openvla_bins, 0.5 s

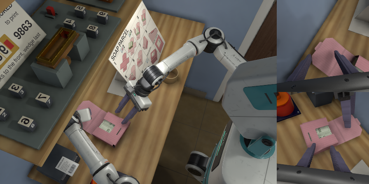R -74 106 1028, -50 65 57, -50 -76 43, 50. L -262 100 1040, -9 1 100, 97 -22 9, 79. Base. Camera 980, -1 -55 -84

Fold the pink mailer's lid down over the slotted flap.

128 128 128 128 128 128 99 144 118 95 128 128 128 157 128 128 128
